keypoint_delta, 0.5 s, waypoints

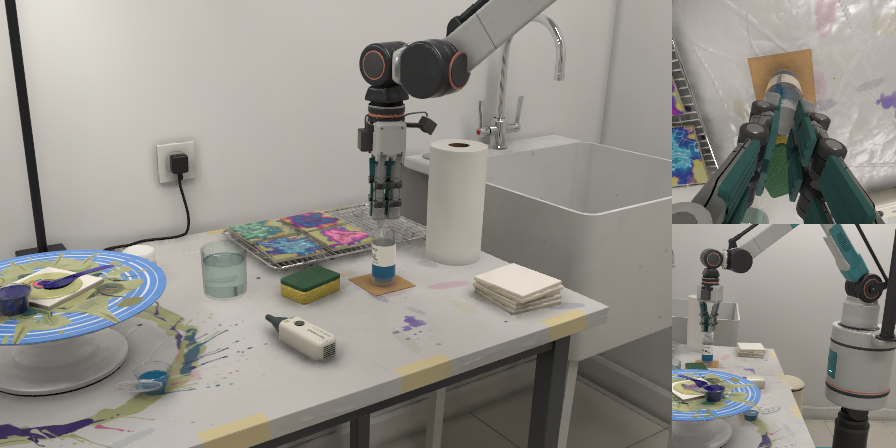R 88 386 1253, 1 100 0, 17 0 -99, 14. Camera 534, 0 32 95, 100 0 0

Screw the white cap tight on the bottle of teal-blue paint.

R501449500492500542507500457
